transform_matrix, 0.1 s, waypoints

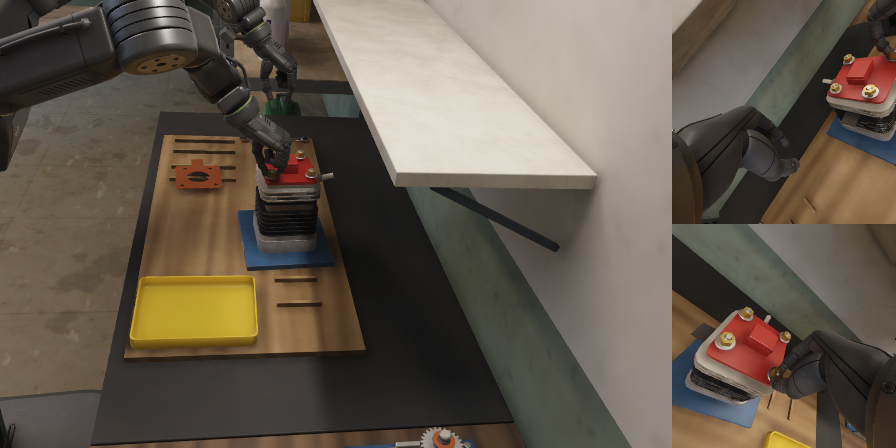R 534 -46 193, 0 0 -100, 98 -19 1, 1, tips 15 30 104, 13 51 105, 5 37 57, -8 34 51, -18 34 46. L 578 180 246, 0 -1 -100, -91 42 0, 10, tips 13 -23 104, 13 -55 105, 5 -37 63, -8 -34 56, -18 -33 50. Base. Camera 370 -1063 751, 24 81 -54, 97 -22 10
right matrix: 0.187 0.982 0.005 0.534 0.982 -0.187 -0.002 -0.046 -0.001 0.005 -1.000 0.193; gripper: 0.001; thumb: 0.015 0.030 0.104; index: 0.013 0.051 0.105; middle: 0.005 0.037 0.057; ring: -0.008 0.034 0.051; little: -0.018 0.034 0.046
left matrix: -0.419 -0.908 0.001 0.578 -0.908 0.419 -0.006 0.180 0.005 -0.004 -1.000 0.246; gripper: 0.010; thumb: 0.013 -0.023 0.104; index: 0.013 -0.055 0.105; middle: 0.005 -0.037 0.063; ring: -0.008 -0.034 0.056; little: -0.018 -0.033 0.050
base: 0.000 0.000 0.000

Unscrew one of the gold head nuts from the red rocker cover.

right matrix: -0.257 0.966 0.003 0.534 0.966 0.257 -0.002 -0.045 -0.003 0.002 -1.000 0.191; gripper: 0.000; thumb: 0.013 0.046 0.098; index: 0.016 0.036 0.099; middle: 0.005 0.038 0.055; ring: -0.008 0.035 0.049; little: -0.017 0.034 0.045
left matrix: -0.419 -0.908 0.000 0.578 -0.908 0.419 -0.005 0.181 0.005 -0.003 -1.000 0.246; thumb: 0.013 -0.023 0.105; index: 0.013 -0.056 0.105; middle: 0.006 -0.037 0.062; ring: -0.009 -0.034 0.056; little: -0.017 -0.032 0.050
